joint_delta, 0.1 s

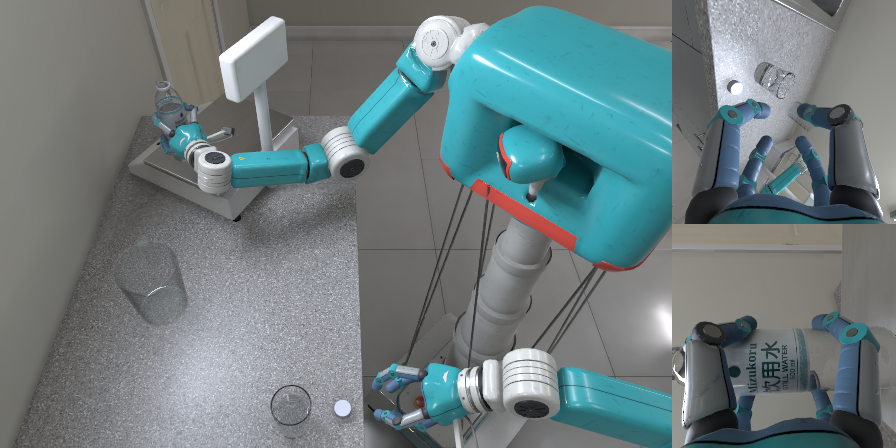R joints 26 20 28 71 -78 -76 -59, 412 -721 1108, -17 -98 -5, 70 -9 -71, 71, tips 0 -45 122, 45 0 123, 0 40 123, -40 0 123. L joints 48 38 -48 99 -123 46 70, 548 52 1095, 48 -66 -58, 88 33 35, 41, tips 0 28 123, 28 0 123, 0 -27 123, -27 0 123. Torso joints 610. Camera 820 213 1861, -46 -46 -76, -71 71 0

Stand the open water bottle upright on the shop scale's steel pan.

R501500500500501500498503t500498500i502500500m500502500r498500500 L500500500500500500500501t500500500i501500500m500500499r500500500
